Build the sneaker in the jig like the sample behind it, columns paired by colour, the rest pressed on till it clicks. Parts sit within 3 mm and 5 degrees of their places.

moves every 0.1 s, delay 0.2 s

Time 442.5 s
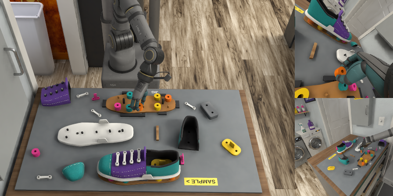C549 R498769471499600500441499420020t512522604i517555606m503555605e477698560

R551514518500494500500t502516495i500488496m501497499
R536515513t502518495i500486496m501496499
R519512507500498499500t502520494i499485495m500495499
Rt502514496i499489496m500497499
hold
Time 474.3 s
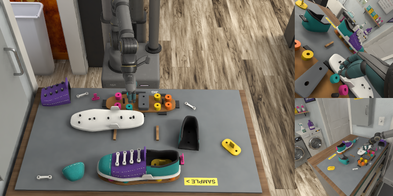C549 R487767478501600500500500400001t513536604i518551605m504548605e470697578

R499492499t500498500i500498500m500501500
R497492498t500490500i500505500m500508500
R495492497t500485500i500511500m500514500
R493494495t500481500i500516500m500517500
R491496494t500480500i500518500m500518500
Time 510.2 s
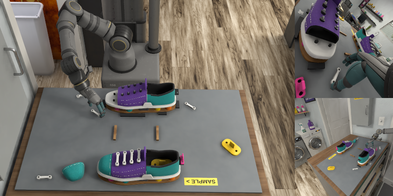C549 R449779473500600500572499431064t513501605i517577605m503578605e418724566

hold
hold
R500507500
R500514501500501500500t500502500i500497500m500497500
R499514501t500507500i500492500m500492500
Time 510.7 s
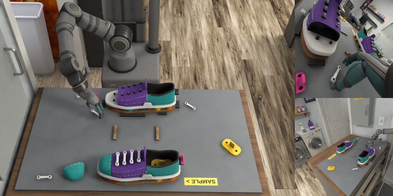C549 R448779473500600500574500432064t513501605i517577605m503578605e417726565

Rt500511500i500489500m500489500
Rt500510500i500495500m500495500
Rt500503500i500495500m500495500
Ri500497500m500501500
Rt500508500i500493500m500498500
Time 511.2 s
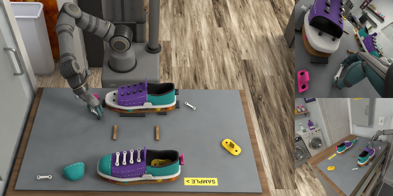C549 R448783473500600500573500432049t513508605i518570605m503569605e417727566

Rt501515499i500489499m500497500
R501499500t501516498m500496499
R502491500501501500500t501517498i500488498m500495499
R504479501500503500500i499486498m500495499
R512466505500512500500i499484498
R522458511500521500500t502515498
R532456516500530500500
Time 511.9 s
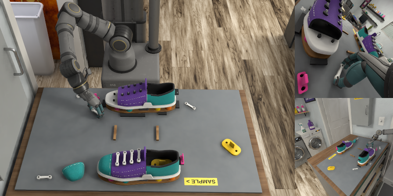C549 R449780473500600500572500431044t512510605i518569605m503563604e417725566

R538459519500534500500
R540464519500536500500e557462535
R541469519501536500500e555471531
R539478518501535500500e548480526
R536486517501533499500
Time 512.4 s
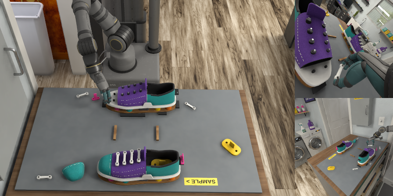C549 R461763479500600500540500408043t512510605i518569605m503562604e435708579

R529495514500527499500
R522500510500520499500
R513502506500512500500
hold
hold
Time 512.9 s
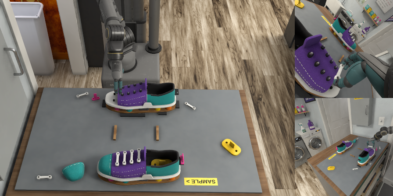C549 R475757486500600500497500400043t512510605i518569605m503562604e452702587

Rt503516498
hold
hold
R499501499499499499500
R499503500498499498500
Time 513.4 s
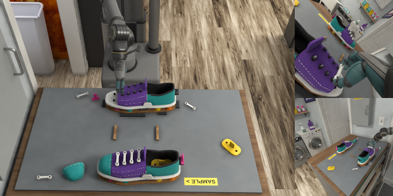C549 R476758487500600500492500400043t513510605i518569605m503562604e453702588

R499506500
R500508500
R500509499
R500508499
hold
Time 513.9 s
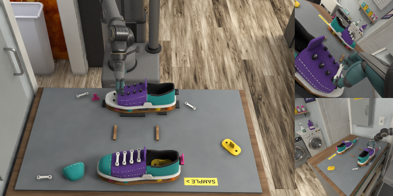C549 R476759487501600499493499400043t513510605i518569605m503562604e452702588

hold
R500501499
hold
hold
hold
hold
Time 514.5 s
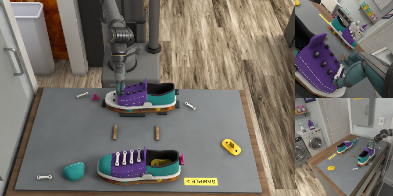C549 R476762487501600499493499400043t513510605i518569605m503562604e453702588

hold
hold
R500501499
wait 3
Rt501508499i500492499
Rt501500500i500499500
Rt500499500i500501500m500501500
Rt500499500i500502500m500502500
Rt500498500i500502500m500503500
Rt500498500i500503500m500504500
Rt500493500i500506500m500511501
Rt500495500i500504500m500511501
Rt500497500i500502500
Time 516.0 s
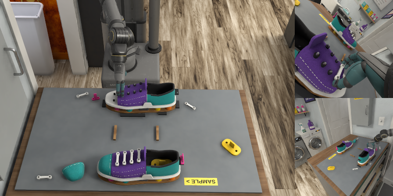C549 R476762487501600499493499400050t513507605i518573605m503565604e453702588

hold
R500496498
R500490496
R500487490
R500490483501500501500
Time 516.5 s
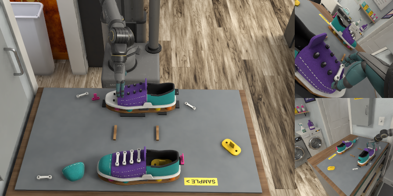C549 R477761487501600499493499400060t513503605i518576605m503575605e453702588

R499496478
R499501476
R499504480501500500500
R499507488
R500508495
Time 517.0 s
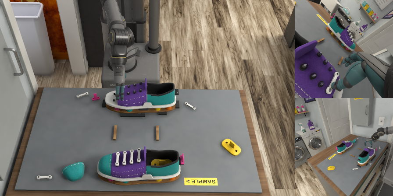C549 R477759480500600500493500400060t513503605i518576605m503575605e456700582

R500508499
R500507500t500501500
hold
R499507500t501502500
hold
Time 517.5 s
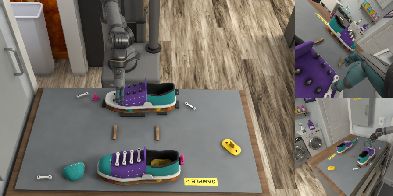C549 R477760478501600501493501400061t512502604i518576605m503575605e458699579

hold
R499507500t501503501
hold
R499508500
hold
hold
Rt502504501
R499509499
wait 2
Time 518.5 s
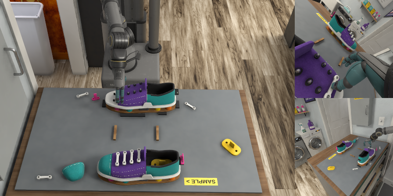C549 R477760478501600502493502400061t512502605i518576605m503575605e458699578

R499509500t502504500
hold
Rt502505500
hold
R499507499
R499504499
R499501499t503505501
R499496499
R500493499
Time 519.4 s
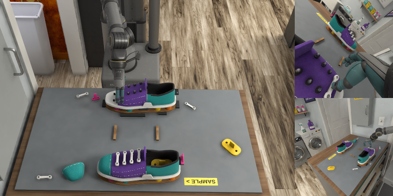C549 R477760478501600502493502400060t512503604i518576605m503575605e458699578

R500491499
R500492500t499498500
R499496500t498497500
Rt498496499
hold
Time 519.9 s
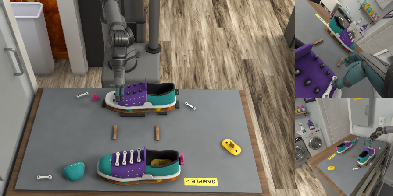C549 R477758478501600500493500400057t515506605i518576605m503575605e458699579

hold
R493493503500505500500t499497500i500501500m500503500
R484489507500512500500
R469495514500522500500m500502500
R456509520500531500500i500501500e501504519
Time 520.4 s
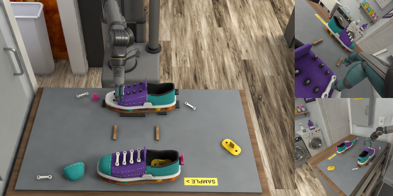C549 R476757478501600500490500400062t513502604i518576605m503576605e458699580

R447523524500537500500
R444531526500540501500
R443535527500541501500
R443537528500542501500
R443537527500541500500
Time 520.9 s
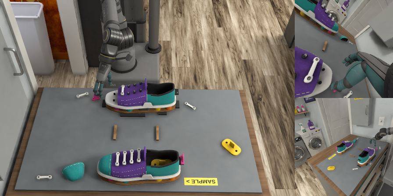C549 R457762487501600500446500416064t512500604i518577605m503578605e459700587

R446535526501539500500
R454530521501533501500
R464524517501526501500
R478515510500516501500
hold
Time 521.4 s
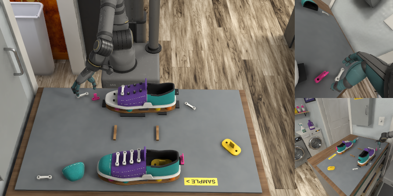C549 R435777498500600500410500457064t512500604i518577605m503578605e466699584

hold
hold
hold
R499507499
R499514499501500500500t500503500i500498500m500497500
R499514499t500509500i500492500m500492500
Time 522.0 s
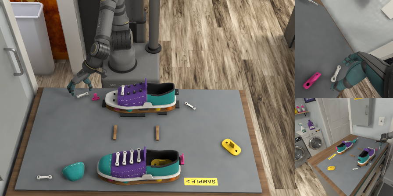C549 R431779500500600499406500466064t512500604i518577605m503578605e467698581

Rt500506500i500498500m500495500
R500502499t500506500i500497500m500498500
Rt501511500i500493500m500496500
Rt501517498i499488499m500494499
Rt501516498i499489499m500493499
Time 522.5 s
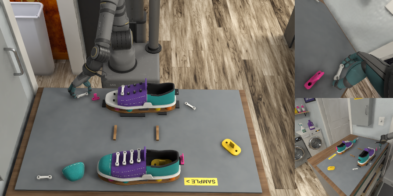C549 R431783500500600500406500466053t513508604i518573606m503573605e467697578

Rt501516498i499487499m500494499
R500499499t501515498i500486499m500495500
R501490499500498500500i500485499
R505479498500496500500
R518468495500488500500t502515498e491506526
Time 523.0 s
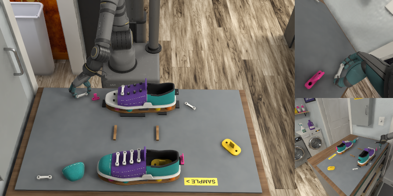C549 R431783500500600500406500466043t512512604i518571605m503564604e467697578

R533463491500479499500
R548463487500470499500
R555465485500465499500
R558468485500462500500
R559470485500462500500
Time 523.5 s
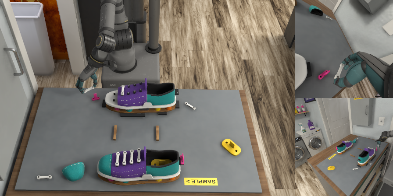C549 R442770497500600500418500443042t512512605i518571606m503563604e464700588

R559472485500462500500
R559474484500462499500e481502494
R556480485500464499500e483500488
R552487486500466499500
R543495488500472499500
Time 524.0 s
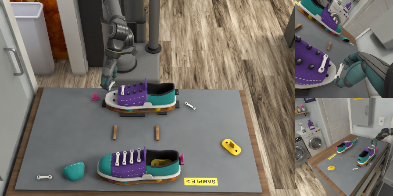C549 R467758491500600500459500409042t512512605i518571606m503563604e457702592

R532501491500479499500
R519502494500488499500
Rt503516498
R502500499500498500500
hold
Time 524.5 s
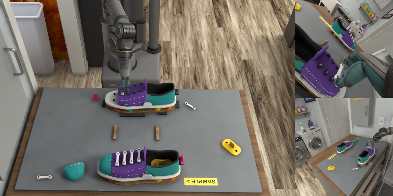C549 R482756487500600500492500400042t512512605i518571606m503563604e454701586

hold
hold
R499502501499499499500
R499504502499498499500
R499507502
R499508500
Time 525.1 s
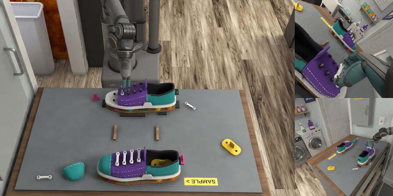C549 R482756487500600500493500400042t513512605i518571606m503563604e453701586

R500509500
R500508499
hold
R499503499
hold
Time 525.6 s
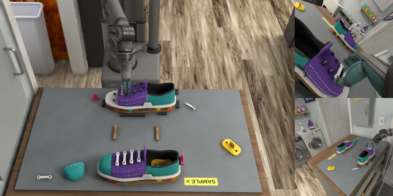C549 R482759488501600499495499400042t513512605i518571606m503563604e453702587

hold
Rt502512498i499488499
Rt501504500i500496500
Rt500499500i500501500m500501500
Rt500499500i500501500m500502500
Rt500498500i500502500m500503500
Rt500498500i500502500m500503500
Rt500493500i500506500m500507500
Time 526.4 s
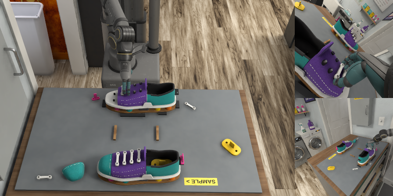C549 R482760487501600499494499400045t513510605i518573606m503564604e453702587

Rt500493500i500506500m500510501
Ri499504500
Ri499499500
R500499499i499497500
R500493497i500496500
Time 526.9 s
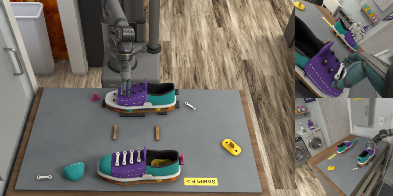C549 R482760487501600499494499400061t513503605i518579606m503574605e453702587

R500488493
R500488485i500499500
R500493478501500501500
R500499475
R500503476
